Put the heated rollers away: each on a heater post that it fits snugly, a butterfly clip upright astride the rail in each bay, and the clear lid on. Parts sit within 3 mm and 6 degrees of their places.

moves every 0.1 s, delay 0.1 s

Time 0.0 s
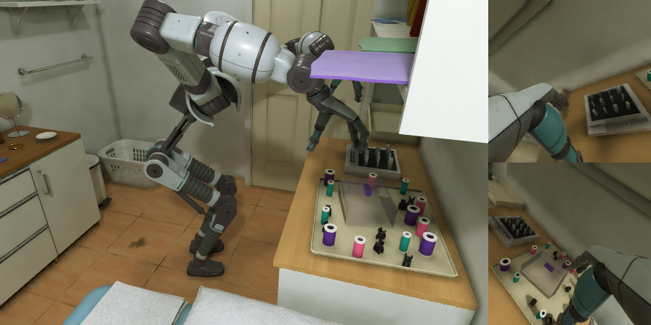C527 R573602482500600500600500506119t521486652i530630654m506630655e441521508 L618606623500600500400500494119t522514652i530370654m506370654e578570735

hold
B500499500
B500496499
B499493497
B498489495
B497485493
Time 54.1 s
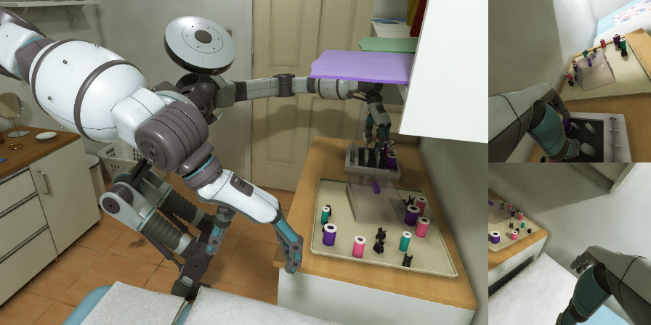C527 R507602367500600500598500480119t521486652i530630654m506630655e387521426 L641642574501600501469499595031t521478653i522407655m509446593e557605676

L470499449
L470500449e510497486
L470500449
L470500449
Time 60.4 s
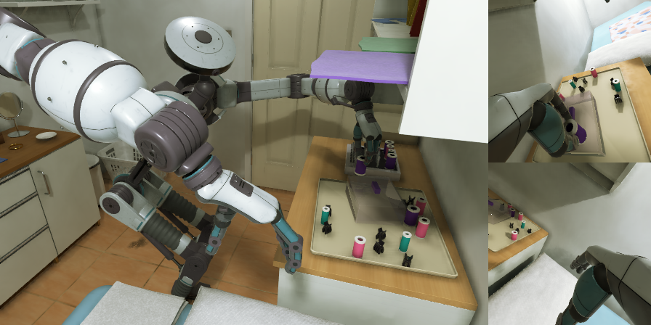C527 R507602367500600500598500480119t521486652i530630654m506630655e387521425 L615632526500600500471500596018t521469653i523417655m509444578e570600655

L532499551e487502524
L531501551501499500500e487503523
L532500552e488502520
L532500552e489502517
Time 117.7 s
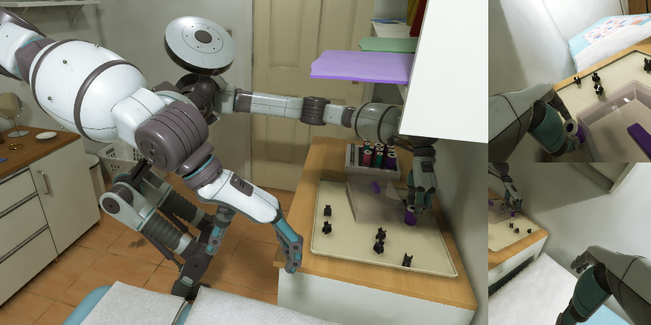C527 R507602367500600500598500480119t521486652i530630654m506630655e387521426 L645657480500600500507500600018t521470653i523416655m509445591e580611591

Lm500500496
L500494500t501486497i502514497m500500496
L500483500m500500496e501488501
L500467500m500500496e501479502
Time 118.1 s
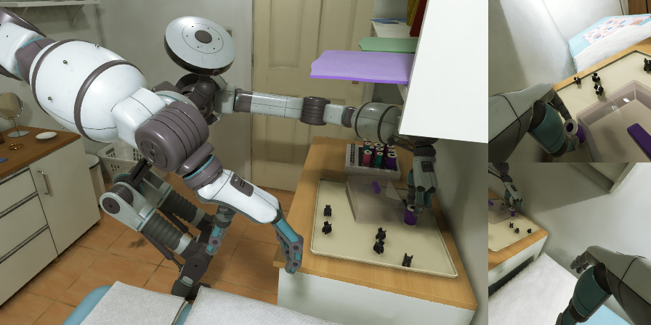C527 R507602367500600500598500480119t521486652i530630654m506630655e387521426 L645656480500600500507500600018t521469653i523417655m509445586e580610591

L500453501500498500500e502474501
L499446506500497500500t502486497m500500496e502472506
L499445516500495500500e502473518
L499454529500494500500m500500496e502479532
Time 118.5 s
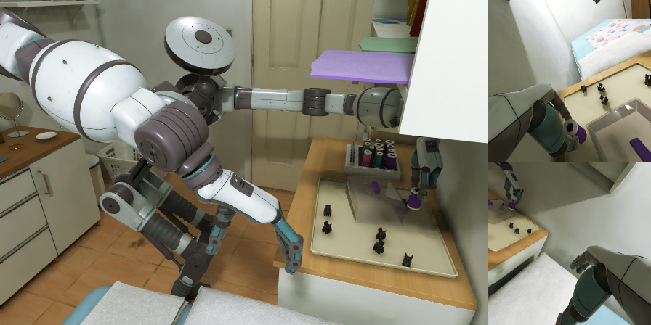C527 R507602367500600500598500480119t521486652i530630654m506630655e387521426 L645637481500600500505500600018t521469653i523417655m509445582e580601592

L499465543500493501500e501485546
L499479552500493501500e499492555
L499489557500493501500e497497558
L498496558500494501500e493503559
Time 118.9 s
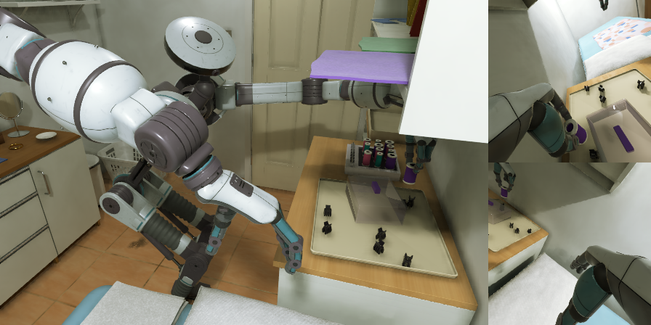C527 R507602367500600500598500480119t521486652i530630654m506630655e387521426 L644624501500600500493500600018t521469653i523417655m509445579e581594615

L498499559500494501500e491504557
L498501559500493501500e488504557
L498501559500493501500e487504553
L498500558500493501500e485505550
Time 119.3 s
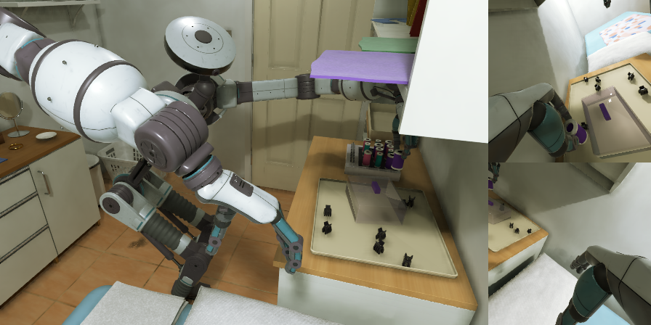C527 R507602367500600500598500480119t521486652i530630654m506630655e387521425 L644624522500600499485501599018t521469653i523417655m509445579e578595632

L499499558500494501500e482503549
L499500558500494501500e480501548
L498500559500494501500e479501546
L498500558500493500500e477502545
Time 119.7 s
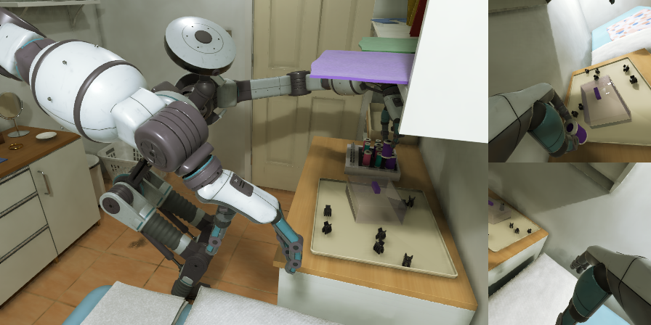C527 R507602367500600500598500480119t521486652i530630654m506630655e387521425 L643624546500600499476501597018t521469653i523417655m509445579e571596653

L498501558500493500500e477504541
L498504558500493501500e476503539
L498507558501494501500e474503538
L498512553501494501500e475505534
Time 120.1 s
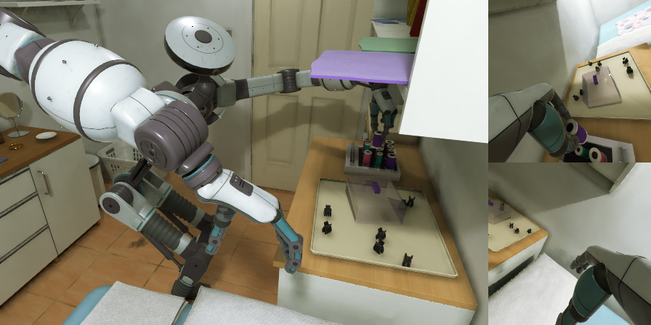C527 R507602367500600500598500480119t521486652i530630654m506630655e387521425 L642625569500600499467501594018t521469653i523417655m509445579e561598671

L499516545500495500500e478507528
L499519532500496501500
L500518517
L500515505
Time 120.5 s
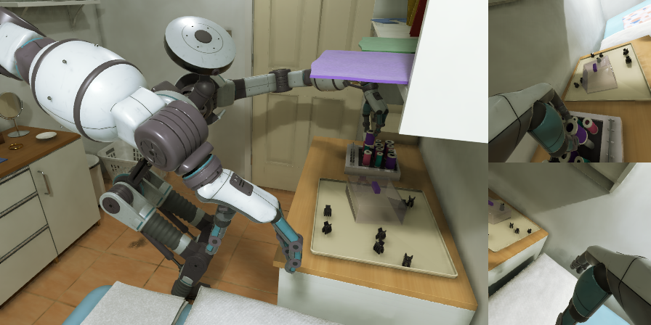C527 R507602367500600500598500480119t521486652i530630654m506630655e387521425 L641632586500600499461501592018t521469653i523417655m509445579e552600683

L501510501
L500506500t503486497m500499500
hold
hold
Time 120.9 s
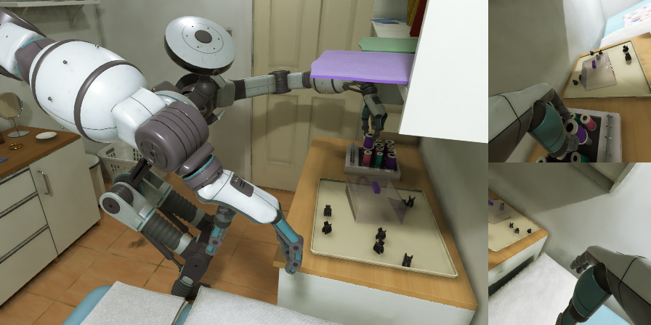C527 R507602367500600500598500480119t521486652i530630654m506630655e387521425 L642635586499600499461501592018t522469653i523417655m509445579e551602684

hold
L500500500
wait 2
L500505500500500499500
L500509500
L500514500500500499500
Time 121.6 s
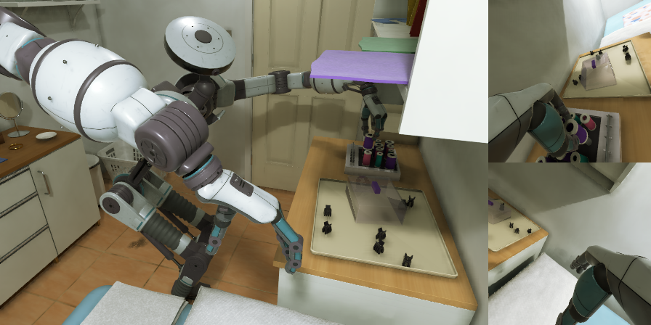C527 R507602367500600500598500480119t521486652i530630654m506630655e387521425 L642636586500600499461501592018t522469653i523417655m509444579e551602684

L501515500
L501521500e498505502
L500526500e498506502
L500524500
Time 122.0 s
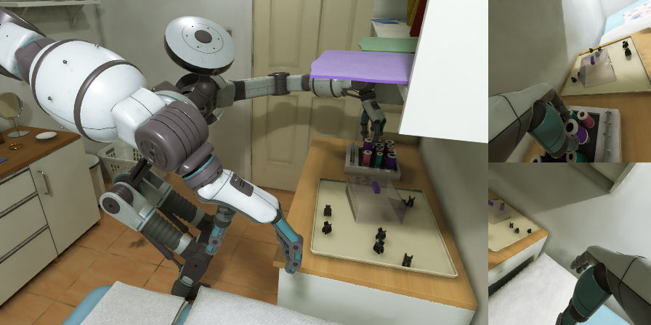C527 R507602367500600500598500480119t521486652i530630654m506630655e387521425 L642642587501600499461501592018t522469653i523417655m509444579e550605684

L500519500t501489498i501510498
L500510500t500496499i500503499
Lt500501500i500499500
L500501500
